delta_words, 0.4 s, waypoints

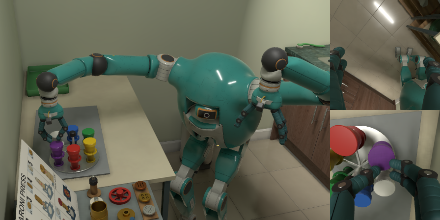R -387 797 1183, 1 100 1, -97 1 -22, 14, tips 0 -16 145, 12 15 146, -12 15 146. L 327 601 973, 0 100 0, -84 0 54, 126, tips 0 75 145, 12 -74 147, -12 -74 147. Base. Camera 1692, 2 49 87, 100 -5 0

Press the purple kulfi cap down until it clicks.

R right 8 down 16 near 13 tipaway 0 open 2t500499500i500501500m500501500 L away 1 B500500500
